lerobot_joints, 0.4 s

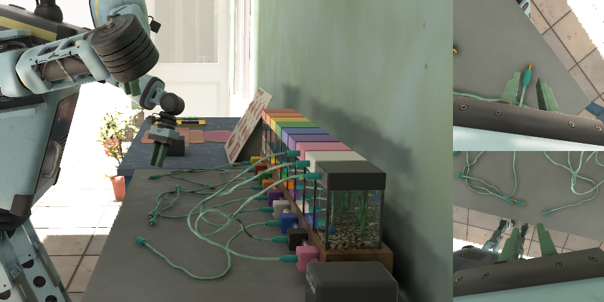R joints 117 40 -60 140 111 -103 77, 283 -138 1174, 19 10 -98, 44 -90 -1, 30. L joints 86 85 -93 110 98 -77 -120, 302 432 877, -27 -21 -94, -62 79 0, 30. Torso joints 475. Base. Camera 419 -1527 1294, 6 98 -19, 100 -6 1
{"right_j1.pos": 116.7, "right_j2.pos": 39.8, "right_j3.pos": -60.3, "right_j4.pos": 139.5, "right_j5.pos": 110.6, "right_j6.pos": -103.3, "right_j7.pos": 77.2, "right_grip.pos": 27, "left_j1.pos": 85.6, "left_j2.pos": 84.5, "left_j3.pos": -92.7, "left_j4.pos": 109.8, "left_j5.pos": 98.2, "left_j6.pos": -77.4, "left_j7.pos": -120.2, "left_grip.pos": 28, "t1.pos": 475.1, "forward.pos": 0.0, "left.pos": 0.0, "turn_left.pos": 0.0}

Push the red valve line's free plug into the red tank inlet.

{"right_j1.pos": 116.5, "right_j2.pos": 39.8, "right_j3.pos": -60.4, "right_j4.pos": 139.5, "right_j5.pos": 110.5, "right_j6.pos": -103.3, "right_j7.pos": 77.1, "right_grip.pos": 27, "left_j1.pos": 88.6, "left_j2.pos": 81.4, "left_j3.pos": -101.6, "left_j4.pos": 106.9, "left_j5.pos": 96.3, "left_j6.pos": -72.2, "left_j7.pos": -122.4, "left_grip.pos": 28, "t1.pos": 475.7, "forward.pos": 0.0, "left.pos": 0.0, "turn_left.pos": 0.0}
